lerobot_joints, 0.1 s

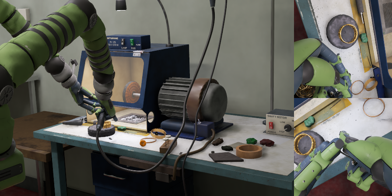R joints -14 66 1 74 -11 26 80, 739 85 89, -11 76 -64, 57 -48 -67, 0, tips 60 118 89, 24 38 57, 6 35 55. L joints -10 52 -9 91 35 10 73, 793 60 156, 47 -79 -39, -18 -51 84, 5, tips 12 -25 147, 21 -41 140, 5 -48 146. Torso joints 492. Camera -623 -1242 565, 78 60 -20, 60 -80 -4
{"right_j1.pos": -13.8, "right_j2.pos": 65.8, "right_j3.pos": 0.7, "right_j4.pos": 74.4, "right_j5.pos": -11.0, "right_j6.pos": 26.0, "right_j7.pos": 80.5, "right_grip.pos": 0, "right_thumb_x.pos": 60.2, "right_thumb_y.pos": 117.9, "right_thumb_z.pos": 88.7, "right_index_x.pos": 24.0, "right_index_y.pos": 38.3, "right_index_z.pos": 56.5, "right_middle_x.pos": 5.6, "right_middle_y.pos": 35.5, "right_middle_z.pos": 55.2, "left_j1.pos": -10.1, "left_j2.pos": 52.4, "left_j3.pos": -9.0, "left_j4.pos": 90.9, "left_j5.pos": 34.9, "left_j6.pos": 9.6, "left_j7.pos": 73.0, "left_grip.pos": 4, "left_thumb_x.pos": 12.0, "left_thumb_y.pos": -24.8, "left_thumb_z.pos": 146.6, "left_index_x.pos": 21.0, "left_index_y.pos": -41.4, "left_index_z.pos": 140.2, "left_middle_x.pos": 4.9, "left_middle_y.pos": -47.6, "left_middle_z.pos": 146.4, "t1.pos": 492.1}

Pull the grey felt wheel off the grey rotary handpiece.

{"right_j1.pos": -13.6, "right_j2.pos": 64.3, "right_j3.pos": -0.7, "right_j4.pos": 81.6, "right_j5.pos": -9.9, "right_j6.pos": 17.6, "right_j7.pos": 83.6, "right_grip.pos": 0, "right_thumb_x.pos": 60.2, "right_thumb_y.pos": 117.9, "right_thumb_z.pos": 88.7, "right_index_x.pos": 22.4, "right_index_y.pos": 41.6, "right_index_z.pos": 56.2, "right_middle_x.pos": 5.2, "right_middle_y.pos": 37.1, "right_middle_z.pos": 53.4, "left_j1.pos": -9.7, "left_j2.pos": 52.2, "left_j3.pos": -10.1, "left_j4.pos": 88.7, "left_j5.pos": 34.9, "left_j6.pos": 8.9, "left_j7.pos": 73.3, "left_grip.pos": 0, "left_thumb_x.pos": 15.4, "left_thumb_y.pos": -42.0, "left_thumb_z.pos": 146.4, "left_index_x.pos": 21.0, "left_index_y.pos": -41.2, "left_index_z.pos": 140.1, "left_middle_x.pos": 5.9, "left_middle_y.pos": -37.7, "left_middle_z.pos": 140.9, "t1.pos": 492.1}
